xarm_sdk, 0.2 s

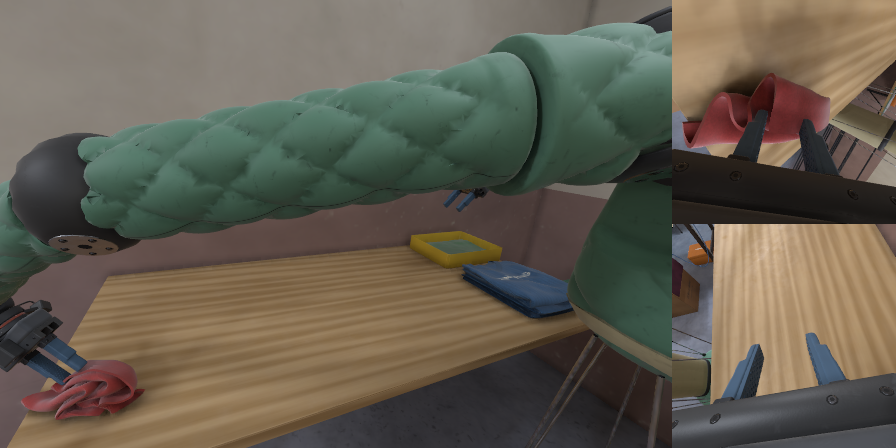R 680 -148 329, 0 70 -71, 100 0 0, 49. L 558 888 64, -25 -66 -71, -28 -65 71, 38. Base. Camera -72 637 531, 87 -40 -28, -40 -91 7
right.set_servo_cartesian([680.2, -148.5, 329.4, -179.6, -44.8, 89.8])
right.set_gripper_position(382)
left.set_servo_cartesian([557.5, 887.8, 63.5, 135.1, -1.0, -22.0])
left.set_gripper_position(293)
base.move(0.0, 0.0, 0.0)

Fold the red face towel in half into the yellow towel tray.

right.set_servo_cartesian([680.2, -148.3, 329.5, -179.7, -44.7, 89.8])
left.set_servo_cartesian([557.4, 887.8, 63.9, 135.5, -0.7, -22.0])
left.set_gripper_position(239)
base.move(0.0, -0.1, 0.0)
